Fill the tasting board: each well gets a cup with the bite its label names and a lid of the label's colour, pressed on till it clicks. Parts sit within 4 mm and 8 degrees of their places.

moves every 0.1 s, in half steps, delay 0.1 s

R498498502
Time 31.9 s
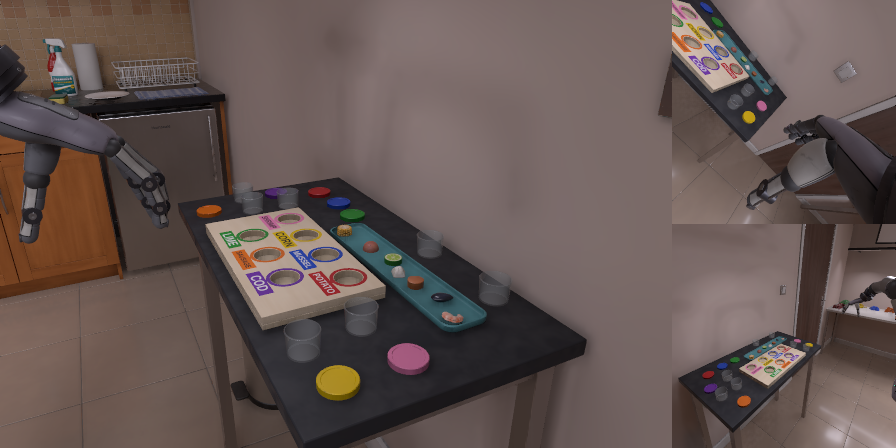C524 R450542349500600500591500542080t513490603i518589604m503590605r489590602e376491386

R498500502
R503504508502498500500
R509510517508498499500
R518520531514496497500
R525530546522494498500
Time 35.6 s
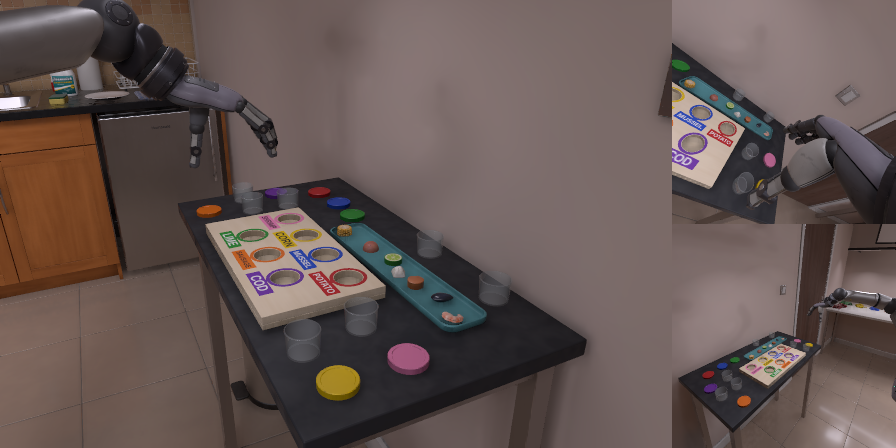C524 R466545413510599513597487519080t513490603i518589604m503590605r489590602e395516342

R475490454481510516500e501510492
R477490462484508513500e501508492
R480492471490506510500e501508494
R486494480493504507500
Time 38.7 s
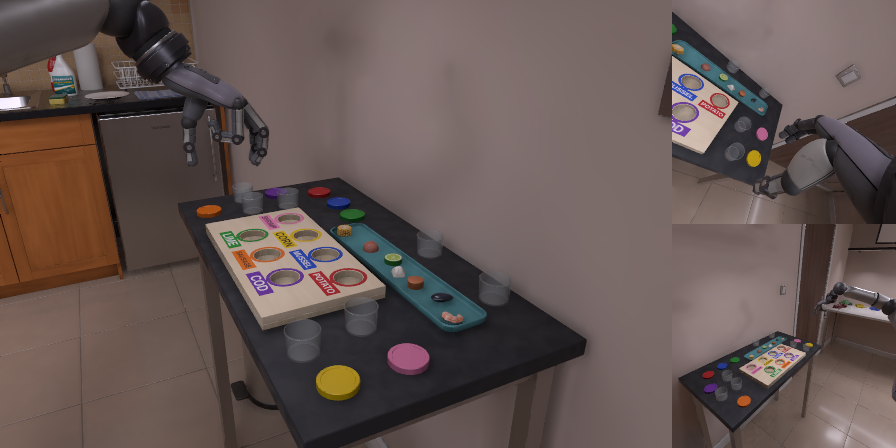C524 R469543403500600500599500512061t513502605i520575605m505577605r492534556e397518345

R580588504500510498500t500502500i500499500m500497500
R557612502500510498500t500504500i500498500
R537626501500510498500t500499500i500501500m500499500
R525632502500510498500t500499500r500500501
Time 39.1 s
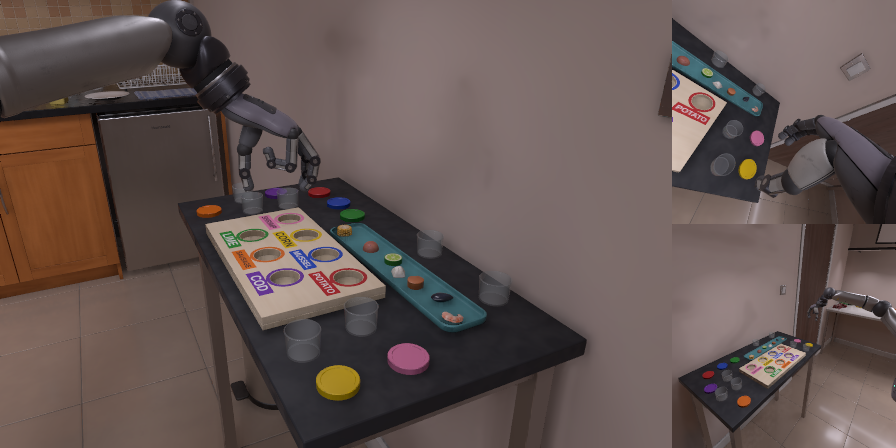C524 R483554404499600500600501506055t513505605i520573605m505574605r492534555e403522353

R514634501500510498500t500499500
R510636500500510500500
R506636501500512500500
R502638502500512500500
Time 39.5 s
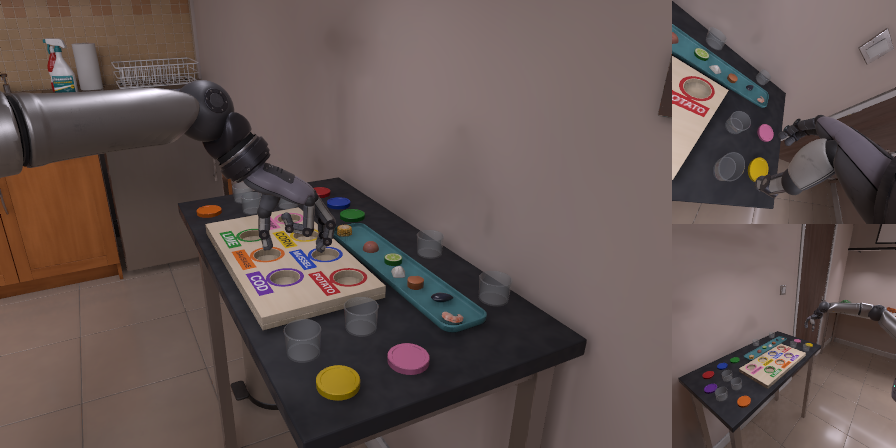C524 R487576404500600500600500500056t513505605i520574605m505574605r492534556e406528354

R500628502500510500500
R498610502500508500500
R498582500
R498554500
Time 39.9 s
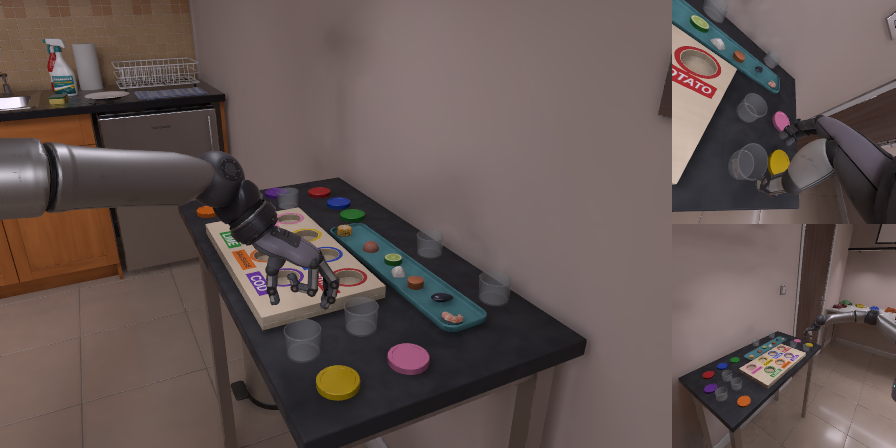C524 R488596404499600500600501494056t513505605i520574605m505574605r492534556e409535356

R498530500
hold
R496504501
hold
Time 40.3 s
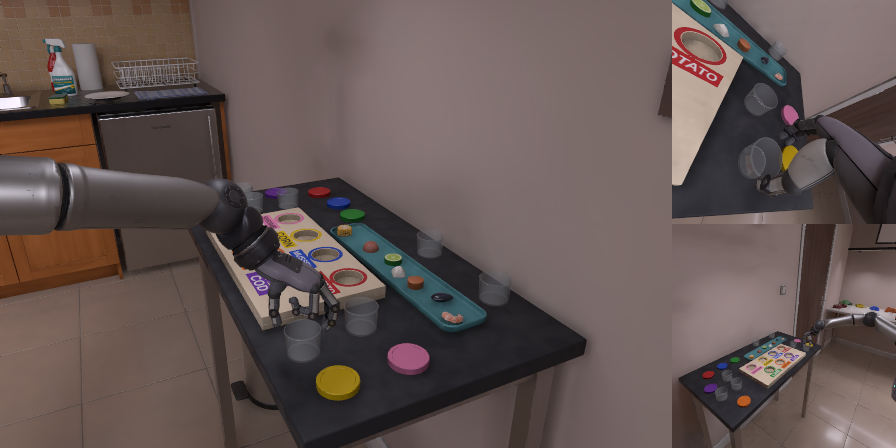C524 R488603404499600500600501493056t513505605i520574605m505574605r492534556e409538358

hold
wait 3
R500498498
R503500495
R503504495
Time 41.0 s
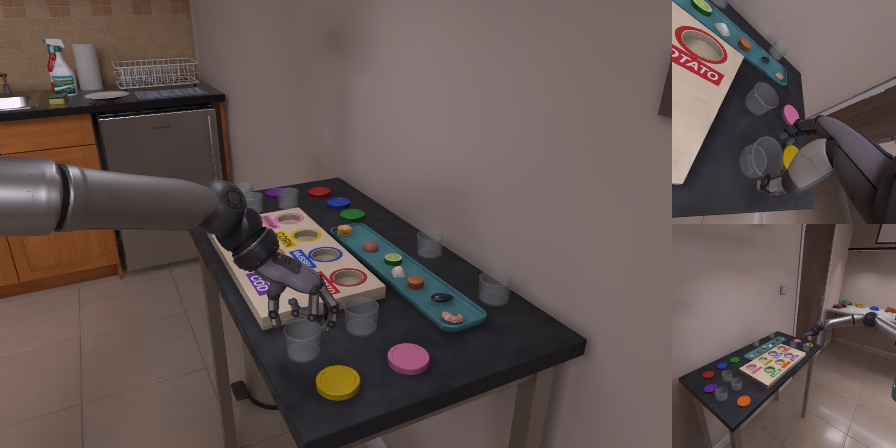C524 R488604404499600500600501493056t513505605i520574605m505574605r492534556e409538357

R501508496
R500512498
R498512500500502498500
R498514500
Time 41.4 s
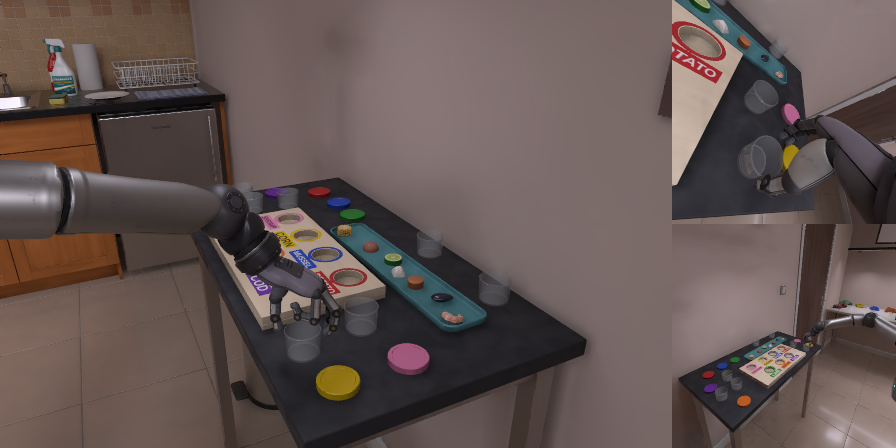C524 R488605403499600500600501493056t513505605i520574605m505574605r492534556e410539358

R498514502
R498514502
R498514500t500501500i500499500m500498500
R498510500t500505500i500495500m500495500
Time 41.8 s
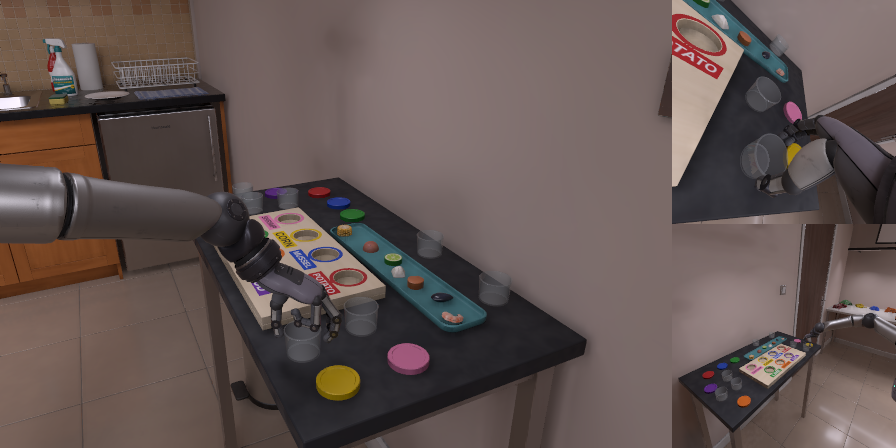C524 R489608403500600500600500493056t513505605i520574605m505574605r492534556e410540358

R498508500m500495500
Rt500505500i500495500m500495500
Rt500504500i500495500m500495500
Rt500499500i500501500m500495500
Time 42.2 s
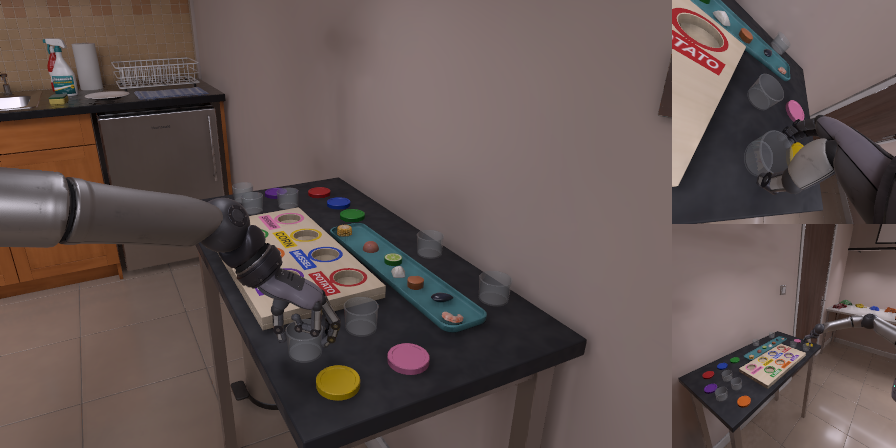C524 R489610403500600500600500493047t513509605i520569605m505569605r492534556e410541358

Ri500501500m500495500
Rm500495500
Rt500504500i500498500m500499500r500500499
Rt500510499i500496499m500499499r500500498
R496484503500498500500t501515499i500494500m500497499r500500497
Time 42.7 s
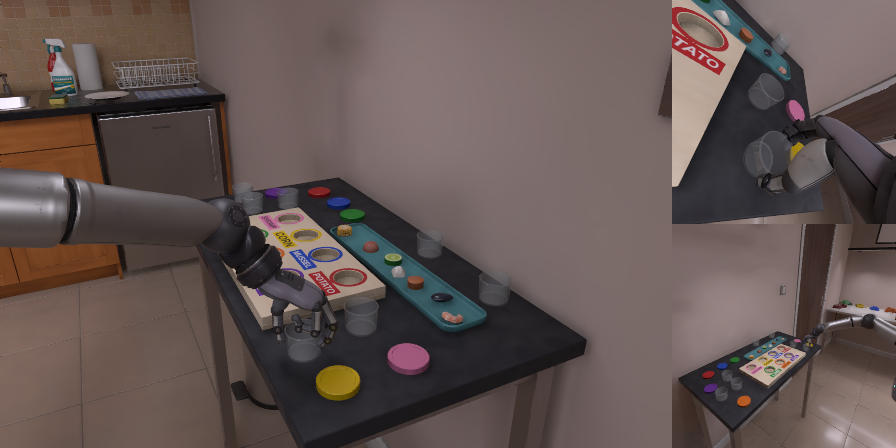C524 R489610403500600500600500493046t513507605i520569605m505563606r492534556e410541358

R497466505t500512499m500495499
R491448528500494500500t501512499i499493500m500493499r500500498
R483438560500490500500i499492499m500492498r500500498e499480514
R474448592500486500500m500493498r500500498
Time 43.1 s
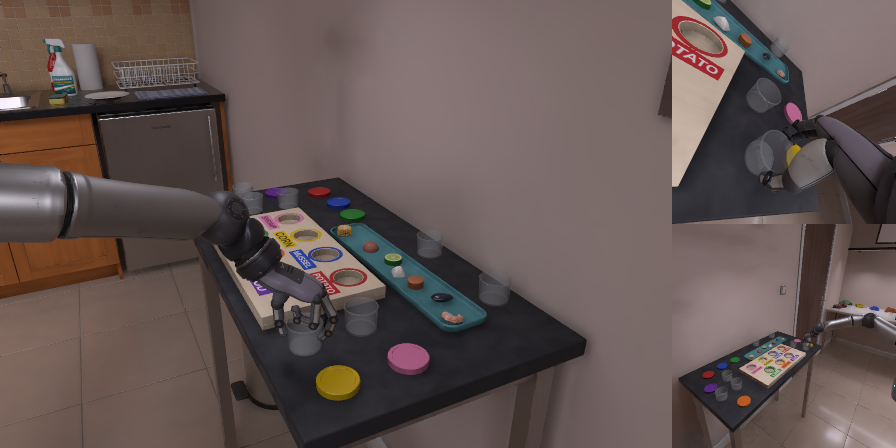C524 R488606404500600500600500494042t513511605i520568606m505564606r492534553e410539358

R470464613500486500500r500500498
R468482624500486500500
R467492630500484500500r500500498
R465496631500484500500
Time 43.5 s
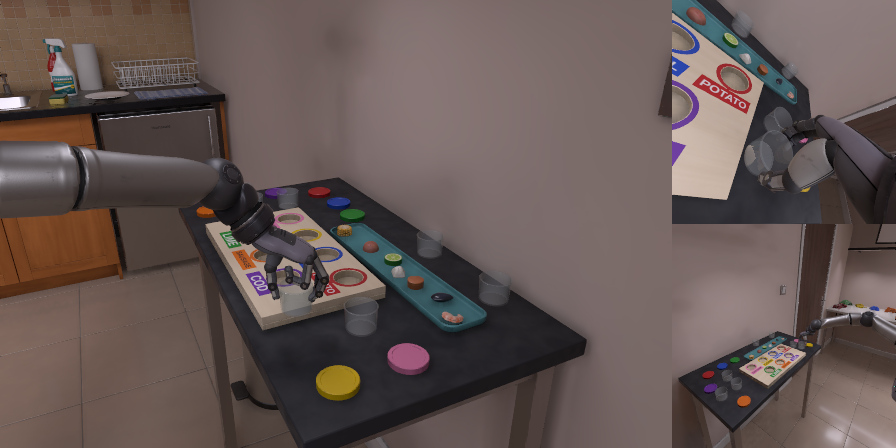C524 R485600419500600500600500501042t513511605i520567605m505563605r492534550e411537365

R465498631500484500500
R469500616502486500500r499501498
R473502598502488500500
R480506567
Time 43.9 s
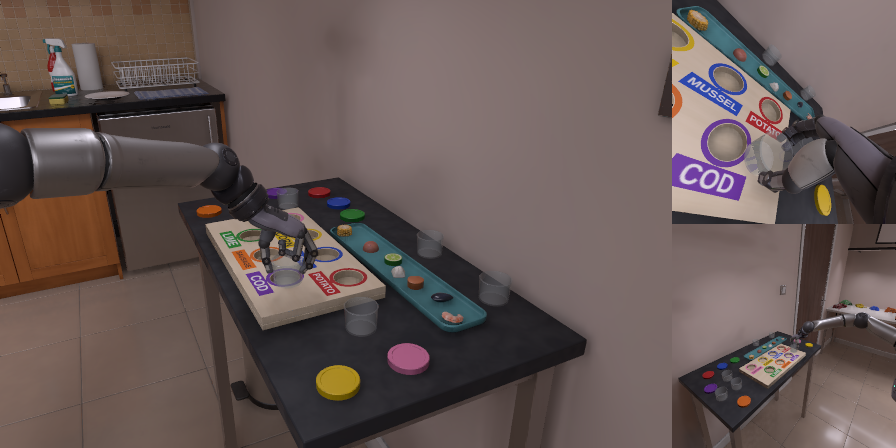C524 R480599440500600500600500510042t513511605i520567605m505563605r492534548e411538379

R487510539
R493508518r500501500
R497504505
hold
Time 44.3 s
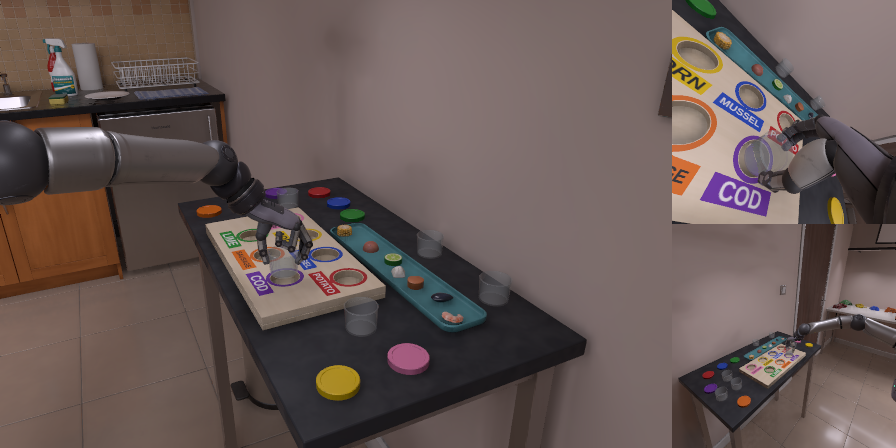C524 R478601448500600500599500513042t513511605i520567605m505563605r491535547e411539385

hold
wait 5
R500500500
R500506500
R500510502
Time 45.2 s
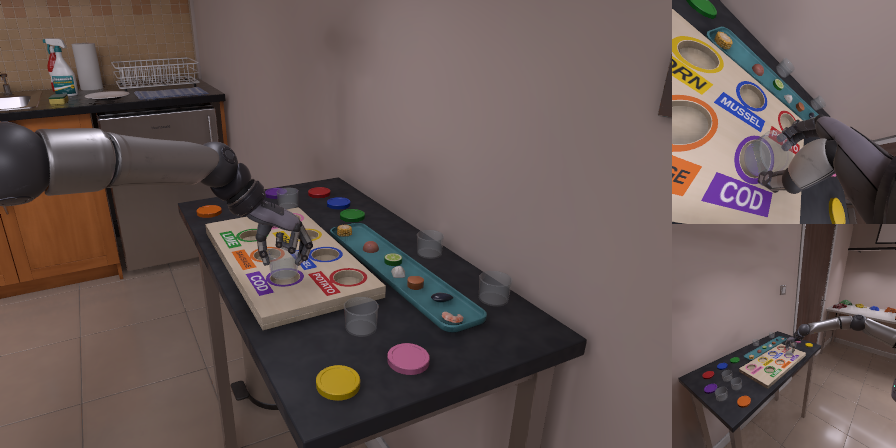C524 R478601448500600500599500513042t513511605i520567605m505563605r491536547e411539385

R500512502
R500512502
R498512500
R498514500
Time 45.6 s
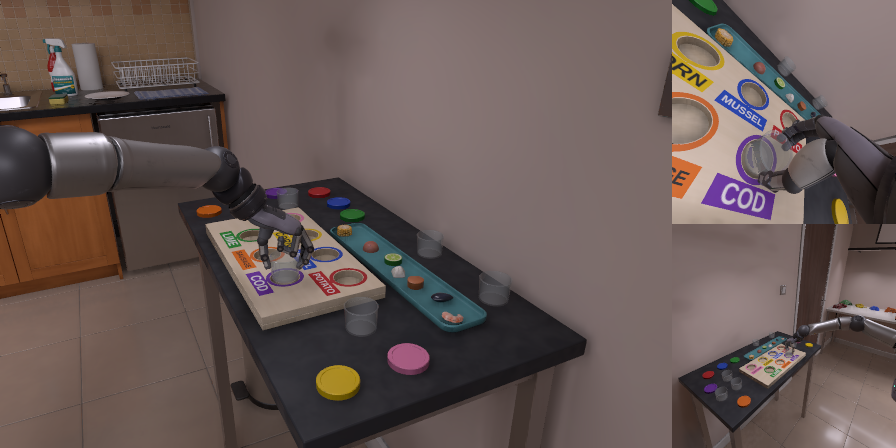C524 R478604448500600500599500513042t513511605i520567605m505563605r491536547e411541386

R498514500
R498514500
R496512501
hold
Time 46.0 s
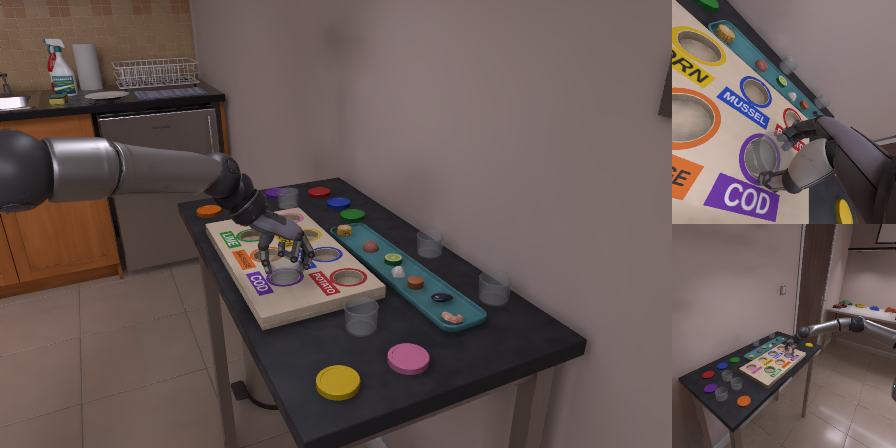C524 R478606448500600500599500513042t513511605i520567605m505563605r491536547e411542386

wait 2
R498498500t500507500i500497500m500497500
R498496500t500501500i500499500m500499500
Rt500499500i500501500m500501500
R498492500t500498500i500503500m500503500
R498482500t500497500i500504500m500504500
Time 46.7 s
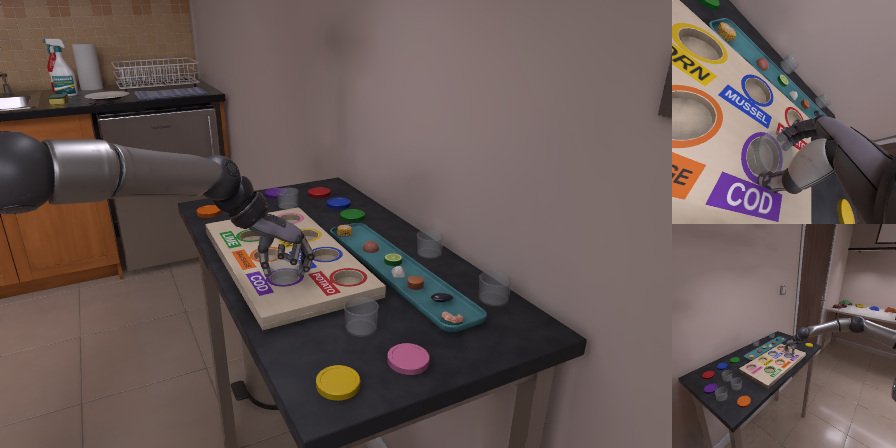C524 R478607448500600500599500513044t513509605i520568605m505564605r491536547e411542386

R498472500t500494500i500507500m500510500r500499502
R498466500t500496500i500504500m500508500r500499504
R498466500r500499505
R498472500r500499505
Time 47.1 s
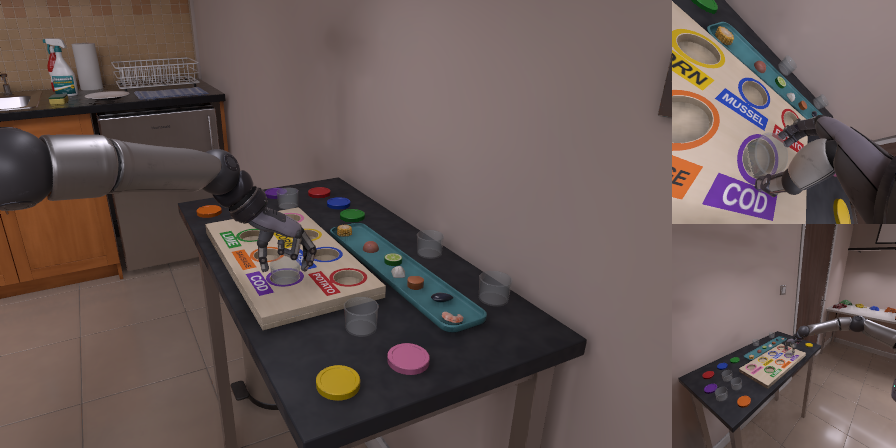C524 R478604448500600500599500513056t513504605i520574605m505573606r491535549e411541386

Rr500499504
R496492501
hold
hold
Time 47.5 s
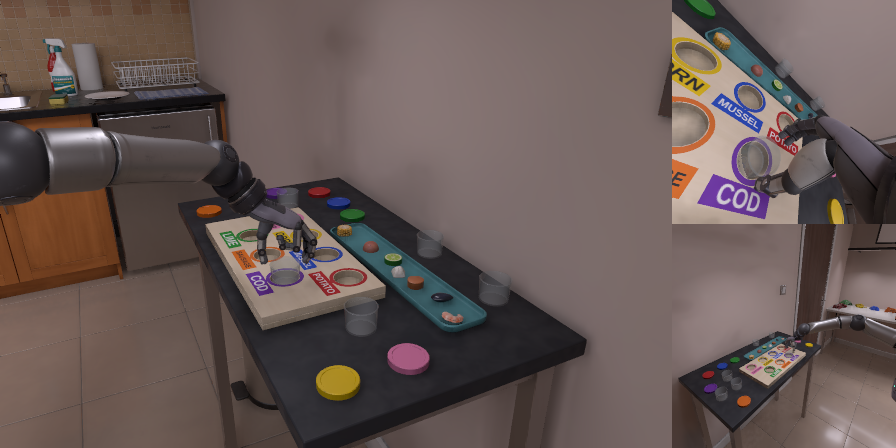C524 R478601448500600500599500513058t513504605i520574605m505574605r491533555e410539385

R485480497500506500500
R470464491500514500500
R433458478500524498500r500500501
R400466464498534498500
R374478454498540500500e487440441
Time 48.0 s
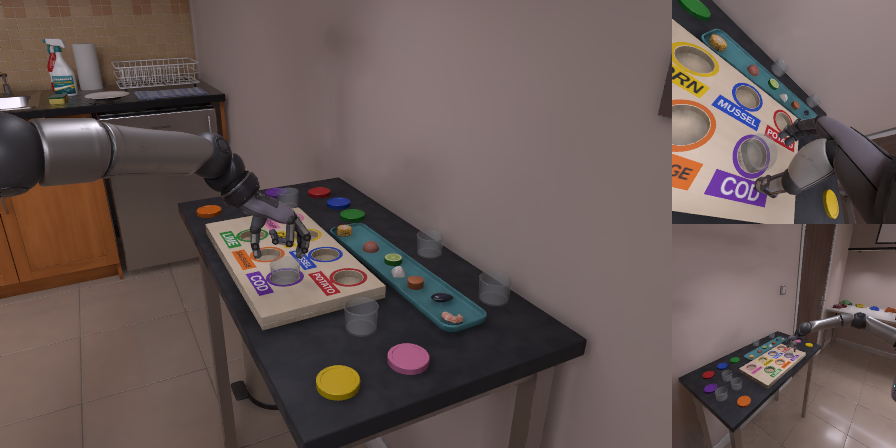C524 R474597447500600501600500507058t513504605i520574605m505574605r491533555e410535383

R363488450498542500500e488452445
R358494447500542500500
R360498449500542500500
R376498454498538500500
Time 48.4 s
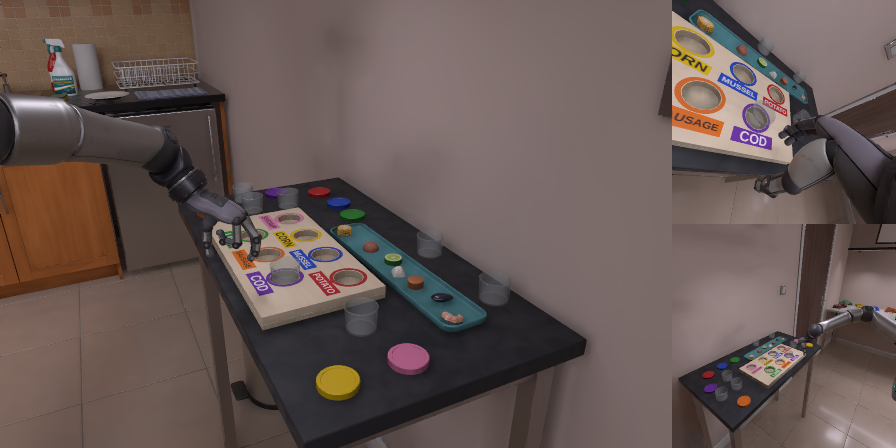C524 R454594440500600500599500485058t513504605i520574605m505574605r491533556e408526374

R395498462498532500500
R426498473498522500500
R452500482498514500500
R474500493
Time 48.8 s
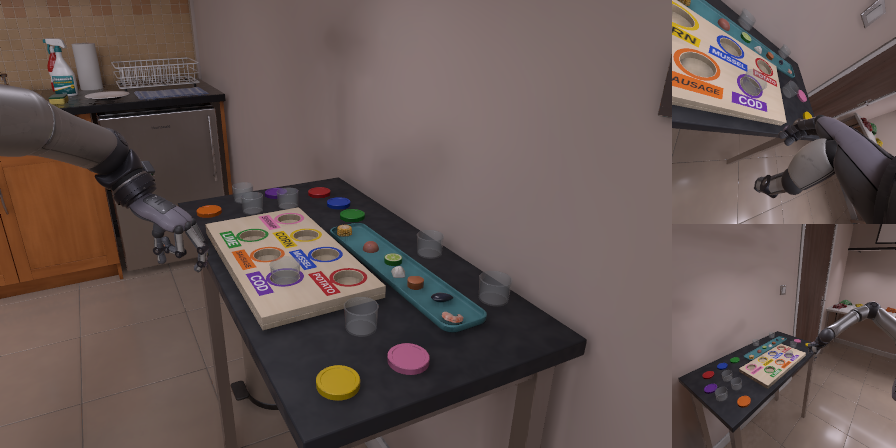C524 R437594433501600500595499468058t513504605i520574605m505574605r491533556e406522370

hold
hold
R496498501
hold
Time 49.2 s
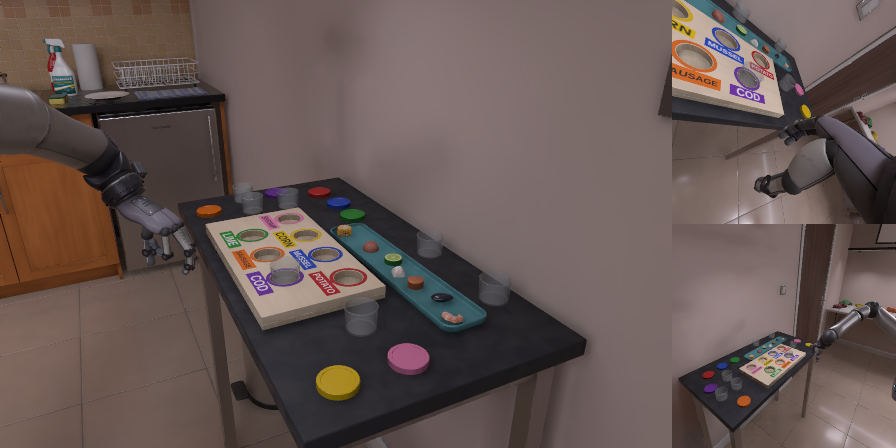C524 R434594432500600500594499465058t513504605i520574605m505574605r491533556e406522370

hold
hold
B506499504
B517498510
B530497517
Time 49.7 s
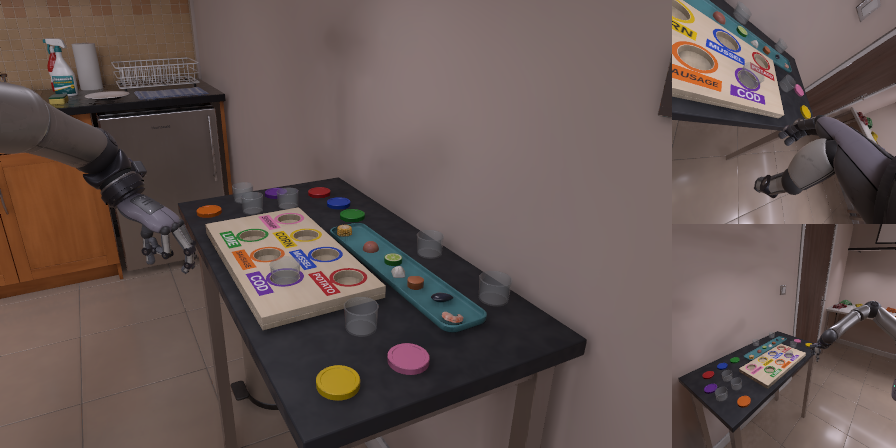C524 R434594432501600500594499465058t513504605i520574605m505574605r491533556e407522371

B541497523
B550496529
B557495534
B561495537
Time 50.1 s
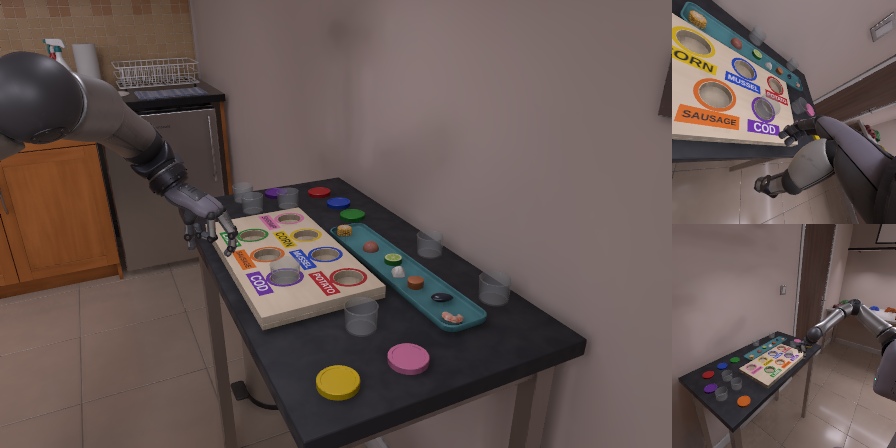C524 R447594446500600500596499471058t513504605i520574605m505574605r491533556e424522383

B564495538
B565495538
B563495537
B558496535
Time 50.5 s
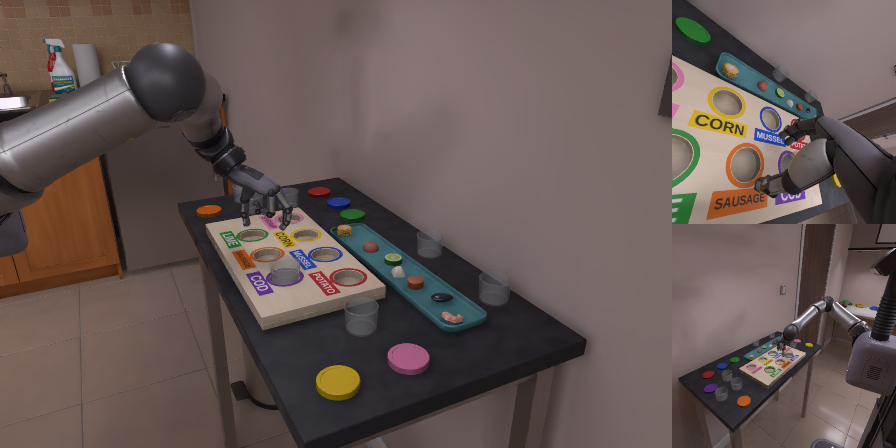C524 R469594475500600499599500484058t513504605i520574605m505574605r491533556e451522406

B552496531
B543496525
B532497519
B521498512
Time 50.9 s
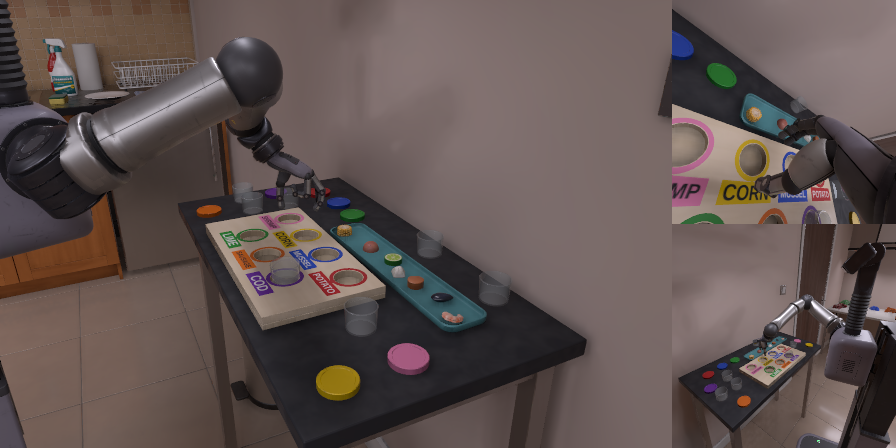C524 R483595497500600499600500492058t513504605i520574605m505574605r491533556e471521428

B509499506
hold
hold
hold
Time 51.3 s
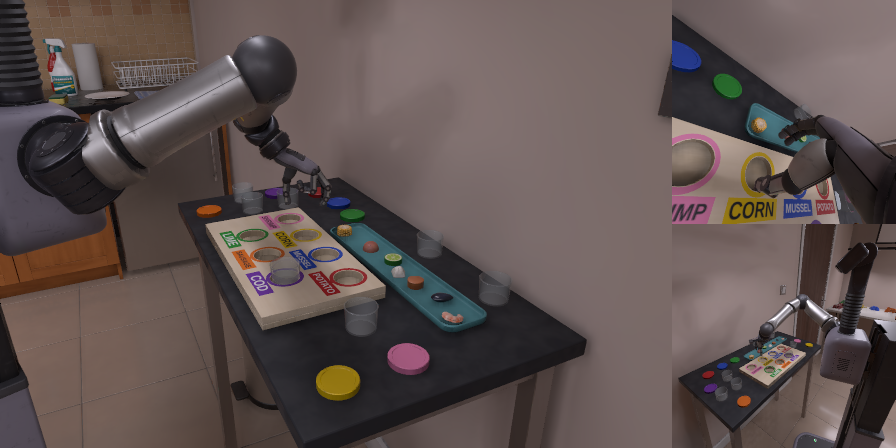C524 R484594500501600500600499494058t513504605i520574605m505574605r491533556e476521433

hold
hold
hold
hold
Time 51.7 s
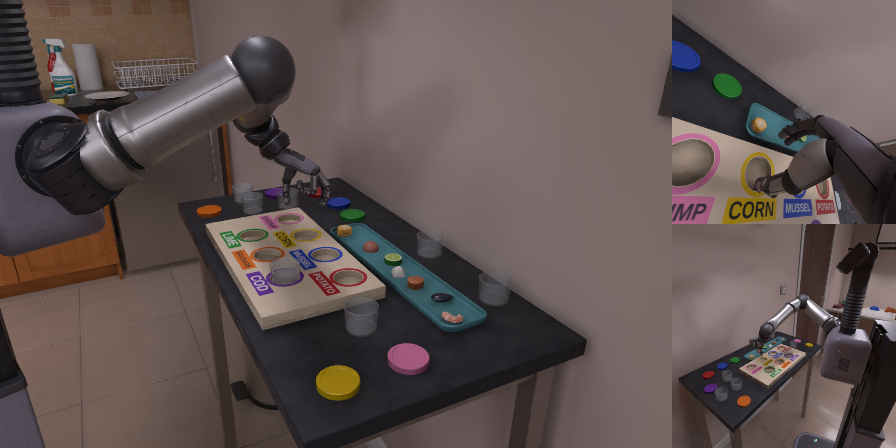C524 R484594500500600500600500494058t513504605i520574605m505574605r491533556e476522433

R491498520500492500500t500501500
R486498545500484500500t500503500i500498500m500498500r500500499
R476498582500470500500t500501500i500499500m500499500
R469500607500462500500t500503500i500498500m500498500
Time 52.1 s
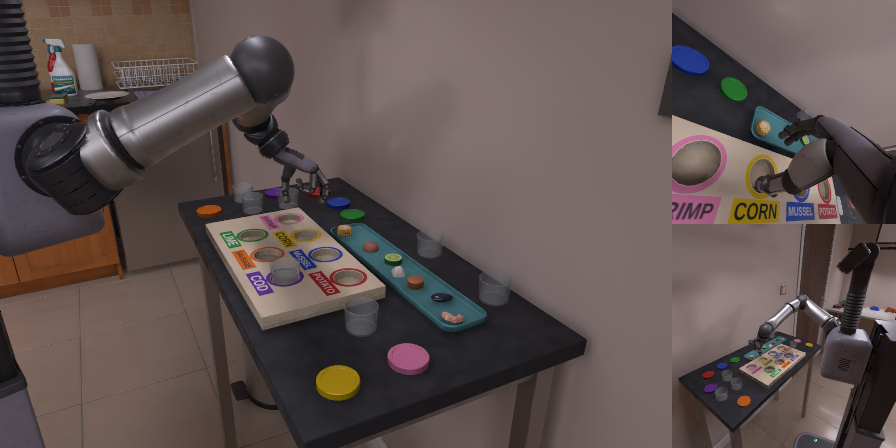C524 R483594504500600500600500499055t513505605i520573605m505573605r491533555e475522435

R462500625500454500500t500499500i500501500m500501500
R460498634502452500500r500500501
R460498636502450500500
R460500636502450500500
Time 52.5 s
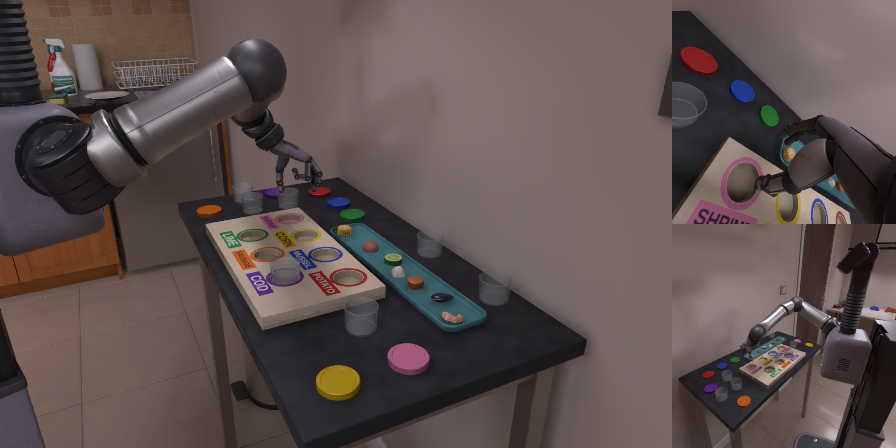C524 R478594523500600499597500523056t513505605i520574605m505574605r491533555e471523447

R462508633502450500500
R462518627502450500500
R470536601502456500500
R479548571502464500500
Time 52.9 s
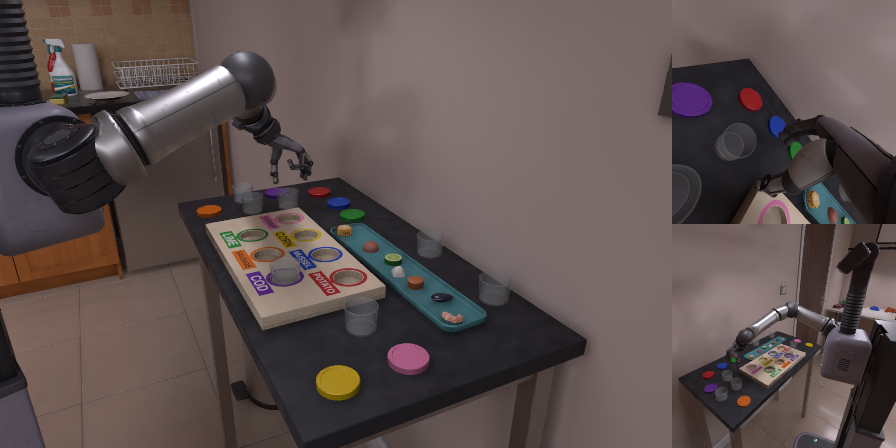C524 R472596544500600499588500548056t513505605i520574605m505574605r491533556e465529460

R487546539
R493534518502488500500
R497518505
hold
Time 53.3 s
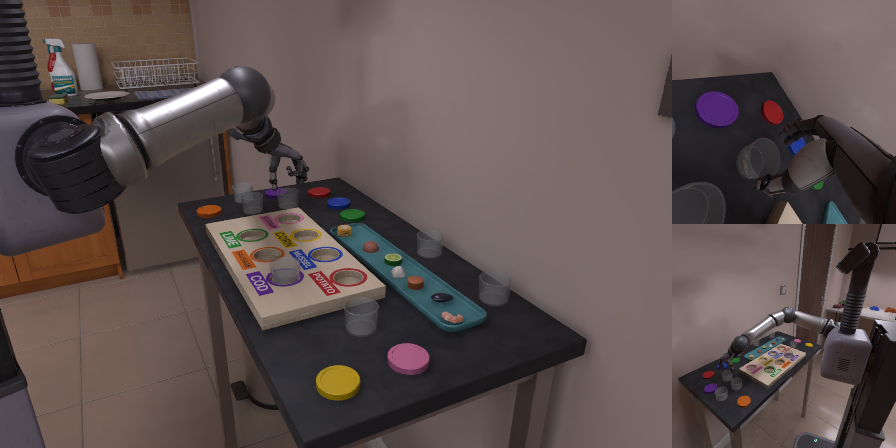C524 R470603551500600500581500559056t513505605i520574605m505574605r491533556e463535465

hold
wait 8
R500500498
R500504498
R500508500498500500500
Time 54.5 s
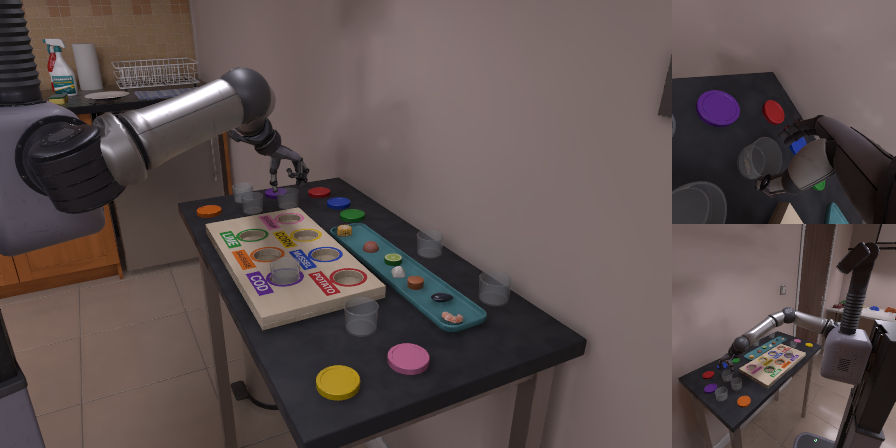C524 R470604551500600500581500559056t513505605i520574605m505574605r491533556e463535465

R500512500
R498514500
R498514498
R498514498
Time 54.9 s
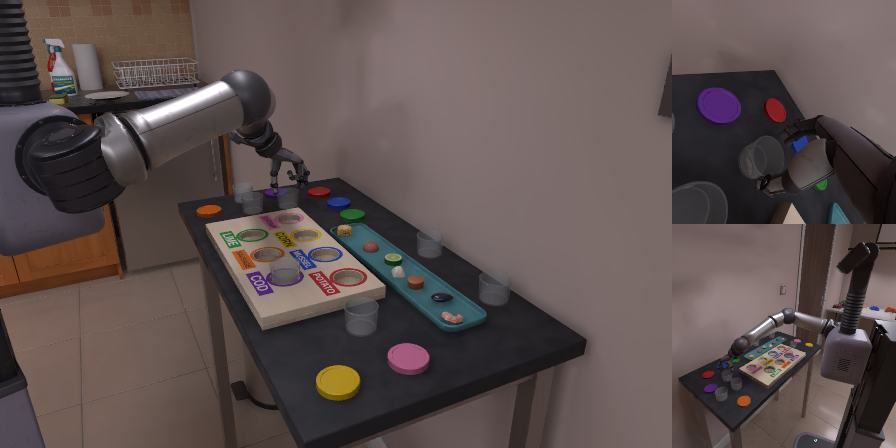C524 R470605551500600500581500559056t513505605i520574605m505574605r491533556e463537466

R498514498
R498514500
R498512500t500504500i500495500m500495500
R498510500
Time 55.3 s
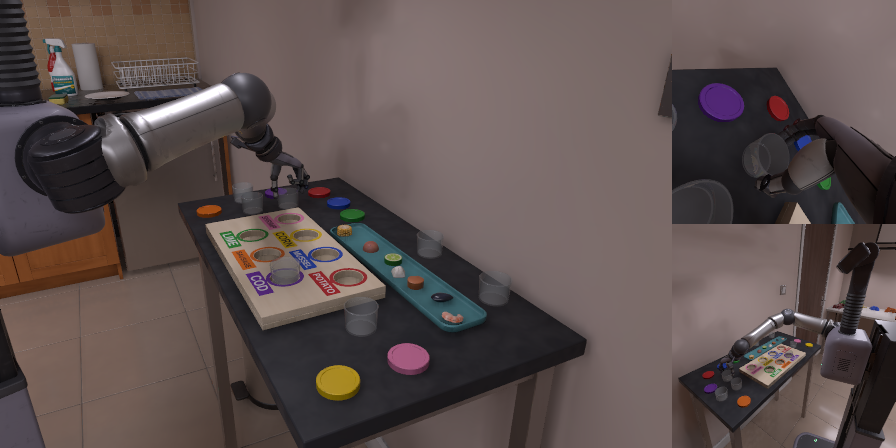C524 R470608551500600499581500559056t513505605i520574605m505574605r491533556e463538466

Ri500495500m500495500
Rt500504500i500495500m500495500
Ri500495500m500495500
Rt500499500i500501500m500495500
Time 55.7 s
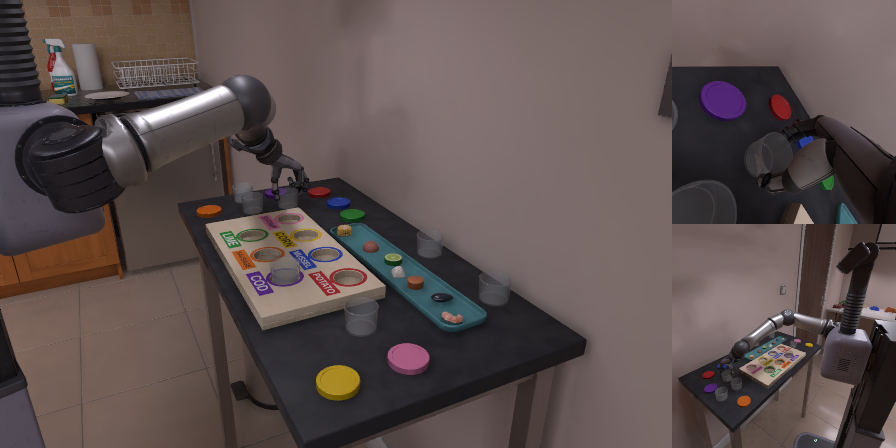C524 R470609551500600500581500559048t513508605i520569605m505569606r491533556e462539466

R498500498i500501500m500495500
Rt500504500i499498500m500499500r500500499
Rt500510500i499495500m500498499r500500498
R500488498t501514498i499493499m500496498r500500497
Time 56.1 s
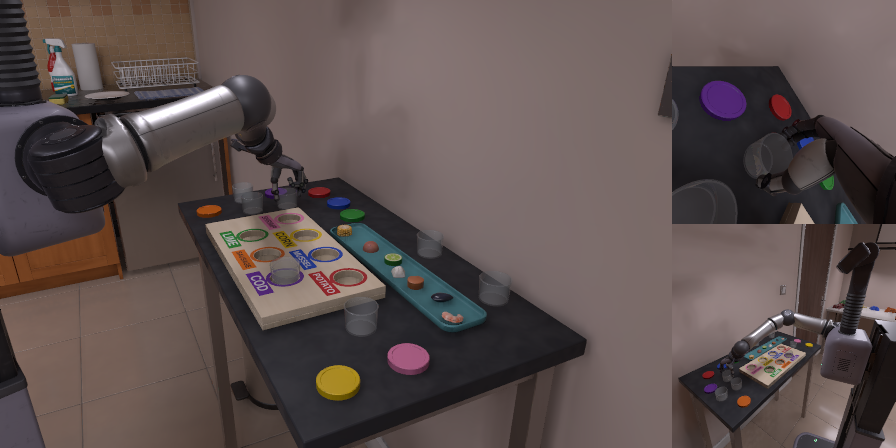C524 R470609551500600500581500559047t513507605i520568606m505564606r491533556e463539466

R499470496
R506450477t501512499i500493499m500494499r500500498
R512440445r500500498e536456442
R522446409r500500498
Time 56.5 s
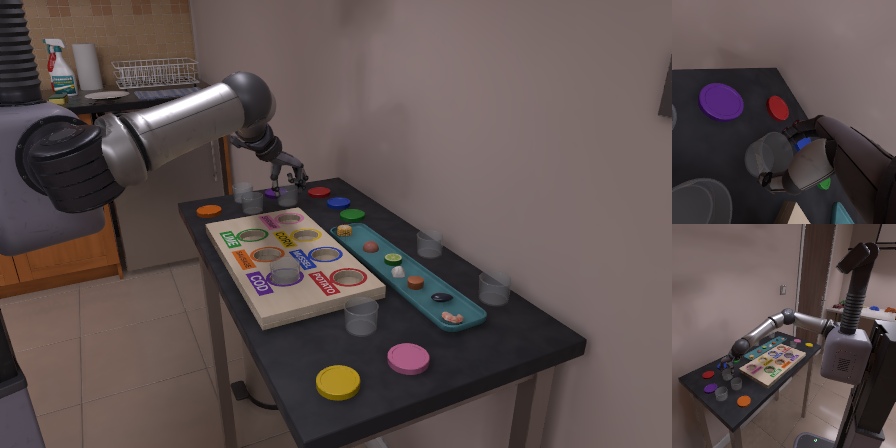C524 R471606550500600500581500559043t513510604i520567605m505565605r491533553e463536465

R528462385r500500498
R529480373
R529492369r500501498
R528496367
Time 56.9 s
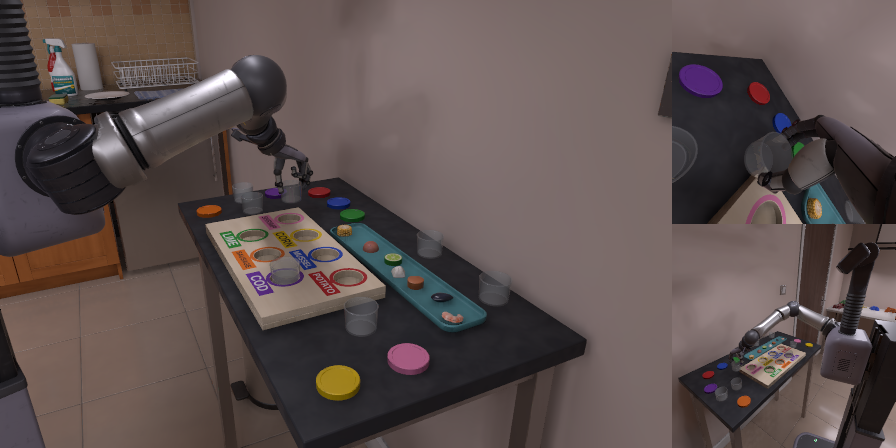C524 R475599534500600500581500559043t513510605i520567605m505564605r491533550e472529451

R530498366
R530498366r500501498
R528498367e524504363
R526500377
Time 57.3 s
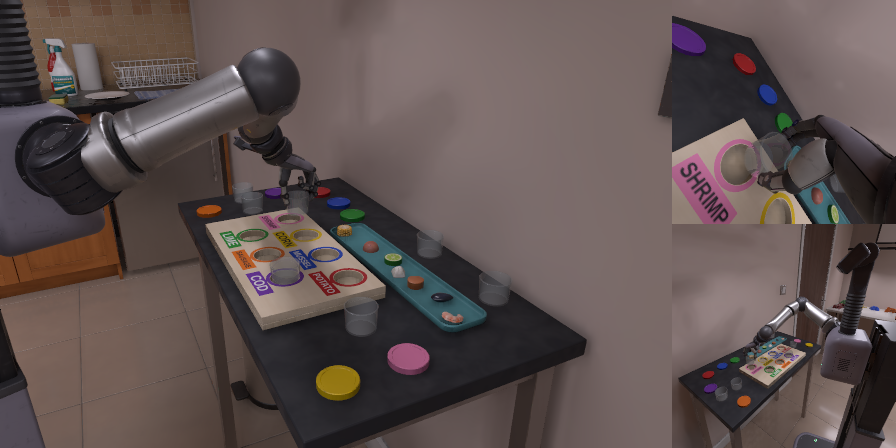C524 R480599513500600500581500559043t513510605i520567605m505564605r491535548e478525431

R521504396
R515508426500500500500
R506510458
R501510484
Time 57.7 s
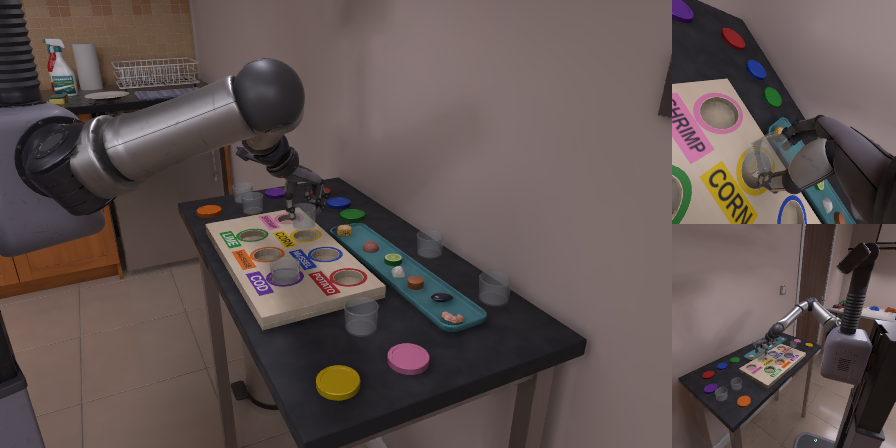C524 R484600495500600500581500559043t513510605i520567605m505564605r491535547e480527412

R499508496
hold
hold
hold
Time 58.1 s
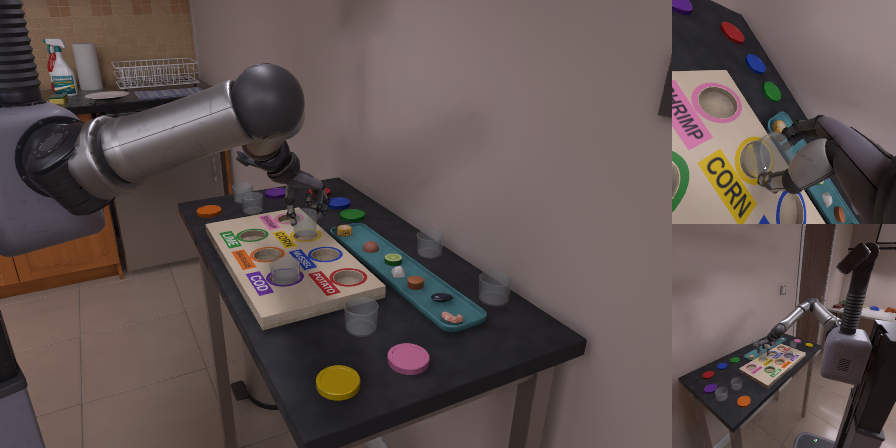C524 R485601493500600500581500559043t513510605i520567605m505564605r491535547e480528410

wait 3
R498498500
hold
R500502502
R501506504
R501510504
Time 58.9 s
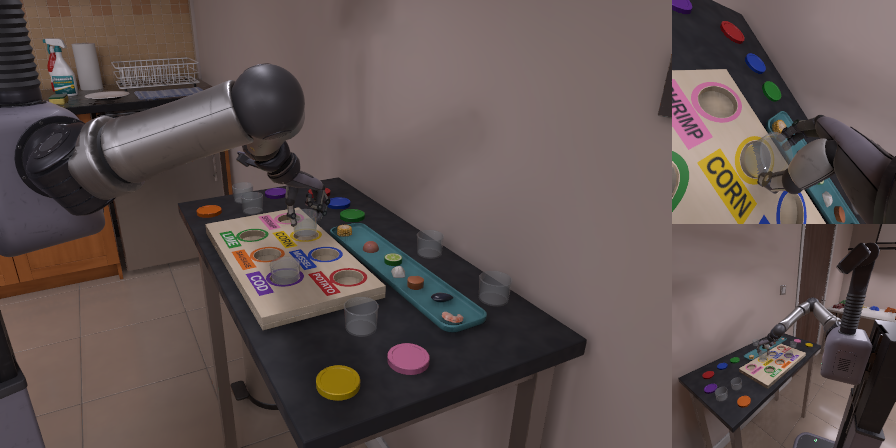C524 R485601493500600500581500559043t513510605i520567605m505564605r491535547e480528410

R500512502
R500512500
R498514500
R498514500
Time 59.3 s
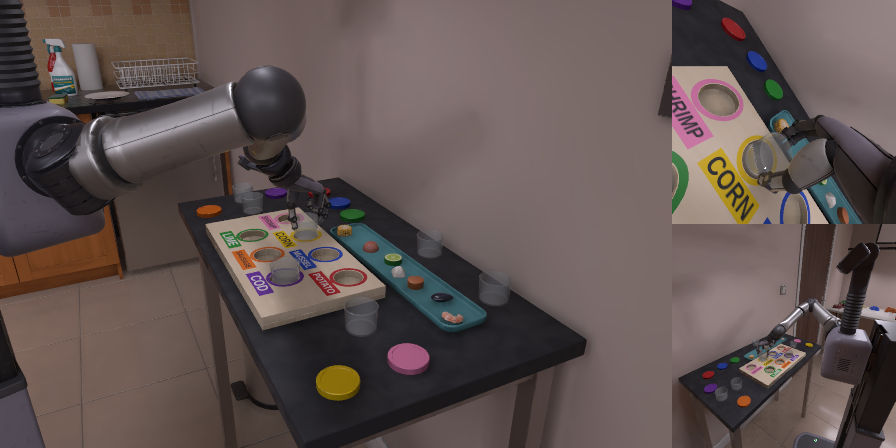C524 R485603493500600500581500559043t513510605i520567605m505564605r491535547e480529411

R498514502
R498514502
R498510500
hold
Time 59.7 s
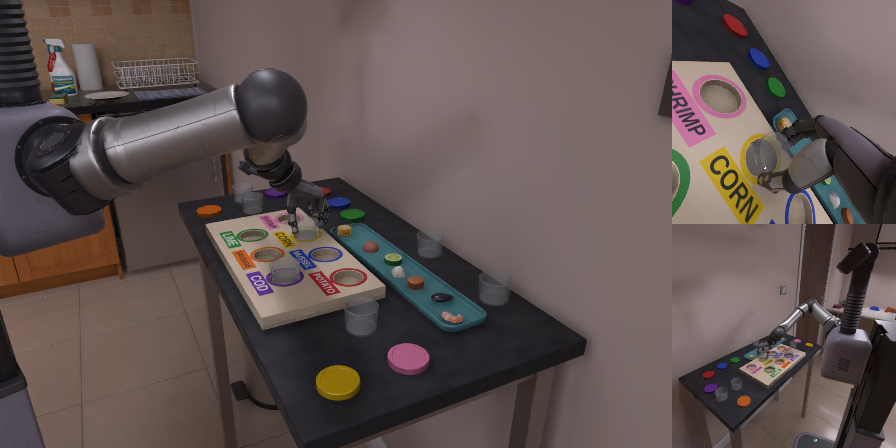C524 R485606494500600500581500559043t513510605i520567605m505564605r491535547e481530412

hold
hold
R498498500t501507500i499496500m500497500r500501500
R498496502t500501500i500499500m500499500r500501500
Rt500499500i500501500m500501500r500499500
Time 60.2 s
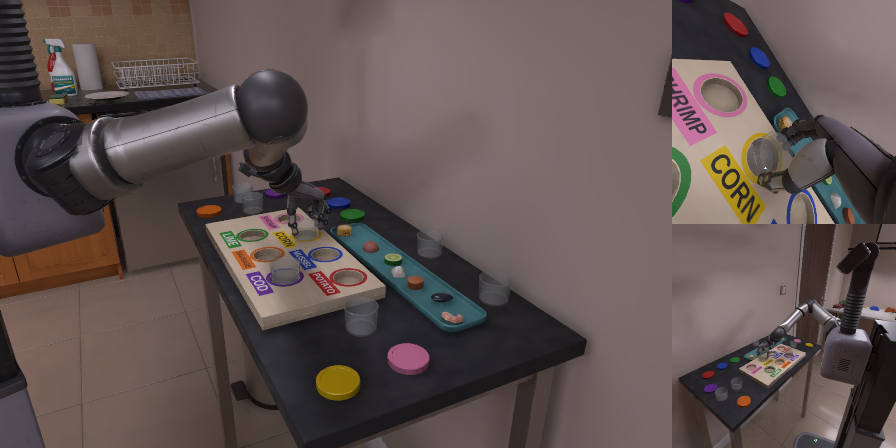C524 R485606493500600500581500559044t513509605i520567605m505565606r491536547e481530412

R498492502t500498500i500503500m500503500r500499500
R498482500t500497500i500504500m500504500
R498472500t500494500i500506500m500508500r500500501
R496466501t500495500i500506500m500508500r500499504
